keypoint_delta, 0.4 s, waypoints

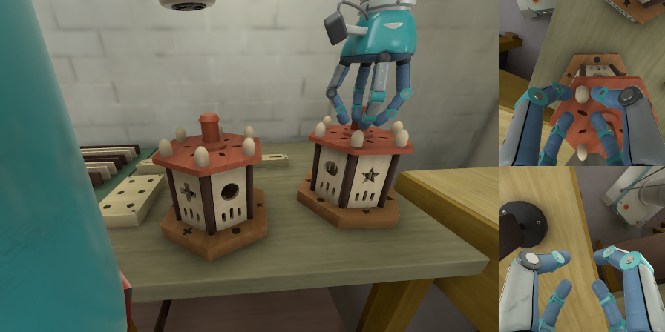R 429 21 -116, 0 100 -1, -58 1 82, 39, tips 0 -26 123, 26 0 123, 0 26 123, -26 0 123. L 169 61 302, 0 100 0, -97 0 25, 32, tips 0 22 123, 22 0 123, 0 -23 123, -23 0 123. Base. Head 52 24. Camera 255, -1 42 91, 100 2 0

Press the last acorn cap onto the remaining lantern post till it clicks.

R500499500498501505503501497t500500500i499500500m500500500r500500500 L501516502511500497490500502t500495500i495500500m500505500r505500500 B500500500 E498500
